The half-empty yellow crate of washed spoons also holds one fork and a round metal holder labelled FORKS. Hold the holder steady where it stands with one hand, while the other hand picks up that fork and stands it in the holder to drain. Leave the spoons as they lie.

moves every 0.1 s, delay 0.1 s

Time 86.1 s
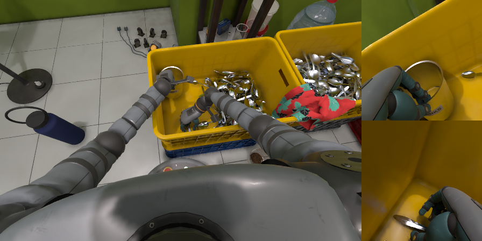C567 R512677312508596475402502478019t515523625i515570625m507543574r490540566l479540559e560597285 L492653361516597516520512403001t515466624i524451625m506448625r490460566l478461560e455596272

R500499499 Lt501487496m500504498
Lr500500497l501499497
Lr500500497
R500499499 Li498505498l501499498
Lt502489497m499504498r500500497l500500498
R500500499
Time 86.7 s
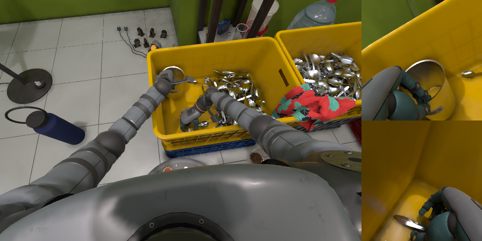C567 R512676312508596475402502479019t515523625i515570625m507543574r490540566l479540559e560597285 L492653361516597516520512403000t515464624i524452625m507448624r490460561l479460555e455596272

R500502499 Lr500499497l500500498
R500504499499500501500 Lt501490497i498505498l500499498
R499504500 Lt501492498i498504499m500503499r500499498
R499504500500500500500 Lr500499499l500499499
R499504499 Lr500499499l500499499
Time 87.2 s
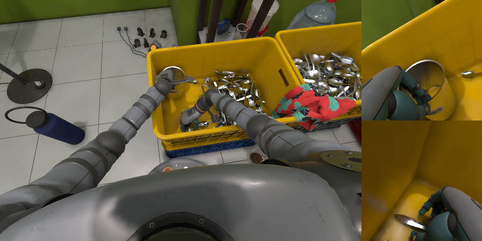C567 R512678312507596474402501478019t515523625i515570625m507543574r490540566l479540559e558597285 L492653361516597516520512403000t515465624i524451625m506448625r490459557l478459552e455596272

R500504499 Lr500499499
R500503500
R500503500
R500504499
R500499499t500507499i500496500
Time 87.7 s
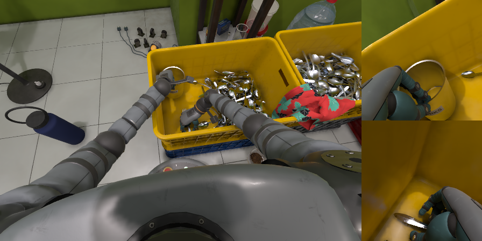C567 R512680312507596474402501479019t516522625i515570625m507543574r490540566l479540559e556597286 L492653361516597516520512403000t515465624i523452625m506448625r490458556l478458551e455596272

hold
Ri500495500 Lt502491497i500502499r499499500
Rt500504500i500495500
Ri500495500
Rt499503500i500495500
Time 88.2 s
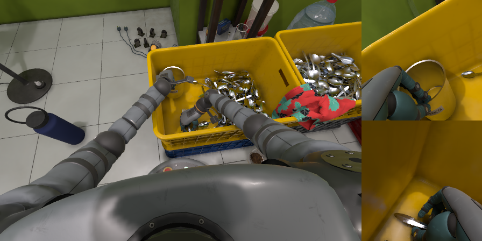C567 R512680312507596474402502478009t516530624i516564625m507543574r490540566l479540559e556597286 L492653361516597516520512403000t515465624i524453625m506448625r490457556l478458551e455596272

Rt499503500i500495500
Rt500504500i501495500
Rt500504500i501495500
Rt500504500i501495500
Rt500502499i500496499 Li500501500m499504498
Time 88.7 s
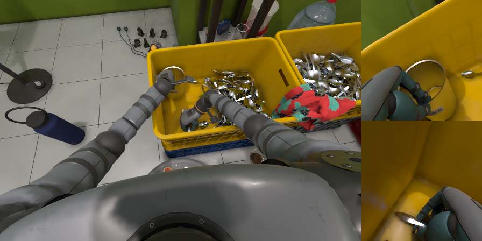C567 R512680312507596474402501478002t515534624i516558626m507543574r490540566l479540559e556597286 L492653361516597516520512403000t515465624i524453625m506449625r489457556l478458551e455596272

Rt501507498i501492497m500500498r500500498l500500499
Rt501512496i502488495m500500497r500500497l501500497
R500497499t501513496m500500497
R500494499t501514496i502488496m500500497r500500497l501501497
R500493499m500500497r500500497
